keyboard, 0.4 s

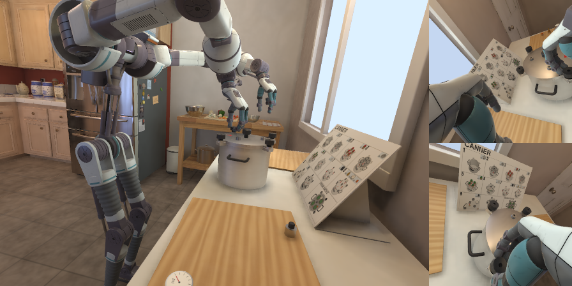R 102 142 945, -11 99 13, 56 17 -81, 30, tips 20 32 153, 34 81 154, 9 84 154. L 275 63 1115, -1 100 0, -45 0 89, 37, tips 21 -19 154, 21 -97 155, 9 -55 93. Base. Camera 1213, 2 24 97, 100 -8 0

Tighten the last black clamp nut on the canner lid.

R> d1 f1 i1 q41 j1 z3 index 0 2 0 L> x1
